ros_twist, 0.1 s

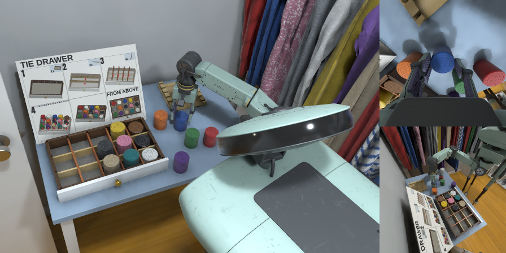R 670 -225 69, 0 0 -100, -78 -63 0, 52. Base. Camera -74 469 1056, 49 -50 -72, -61 -78 12

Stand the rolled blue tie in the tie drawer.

twist: {linear: {x: 0.001, y: 0.002, z: 0.070}, angular: {x: 0.00, y: 0.00, z: 0.00}}
gripper: {position: 0.044}
cmd_vel: {linear: {x: 0.000, y: 0.000}, angular: {z: 0.00}}
